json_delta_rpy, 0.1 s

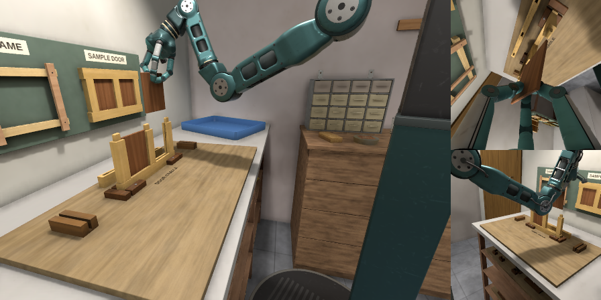R 532 225 1124, -18 47 -86, -93 -37 -1, 0, tips 0 -12 151, 6 3 149, -5 3 151. Base. Camera -72 597 1118, 61 -72 -32, -76 -65 -1

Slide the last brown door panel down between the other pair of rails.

{"arm": {"position": {"x": -0.9, "y": 1.6, "z": -6.8}, "rotation": {"roll": 0.1, "pitch": -0.2, "yaw": 0.3}, "grip": 0.16}}
